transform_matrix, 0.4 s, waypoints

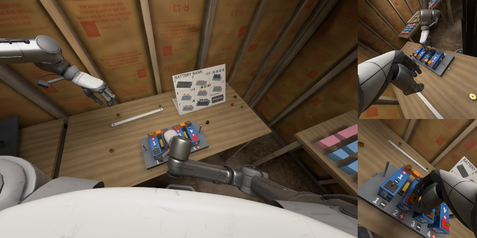R 380 84 135, 0 0 -100, 87 49 0, 28, tips 15 28 134, 26 73 136, 6 72 135, -11 45 65. L 485 401 333, 0 -1 -100, -3 100 -1, 28, tips 15 -29 134, 26 -73 136, 7 -72 135, -11 -43 71. Base. Head 5 55. Camera 126 10 762, 57 5 -82, 9 -100 0
right matrix: -0.488 0.873 0.004 0.380 0.873 0.488 -0.001 0.084 -0.003 0.003 -1.000 0.135; gripper: 0.028; thumb: 0.015 0.028 0.134; index: 0.026 0.073 0.136; middle: 0.006 0.072 0.135; ring: -0.011 0.045 0.065
left matrix: -1.000 -0.026 -0.003 0.485 -0.026 1.000 -0.008 0.401 0.004 -0.008 -1.000 0.333; gripper: 0.028; thumb: 0.015 -0.029 0.134; index: 0.026 -0.073 0.136; middle: 0.007 -0.072 0.135; ring: -0.011 -0.043 0.071
base: 0.000 0.000 0.000
head: 0.093 0.961

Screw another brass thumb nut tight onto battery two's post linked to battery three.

right matrix: -0.953 0.303 0.002 0.380 0.303 0.953 -0.006 0.084 -0.004 -0.005 -1.000 0.143; thumb: 0.014 0.028 0.134; middle: 0.007 0.073 0.136; ring: -0.011 0.044 0.071
left gripper: 0.029; thumb: 0.015 -0.029 0.133; middle: 0.007 -0.073 0.135; ring: -0.011 -0.044 0.071
base: 0.000 0.000 -0.001
head: 0.095 0.961
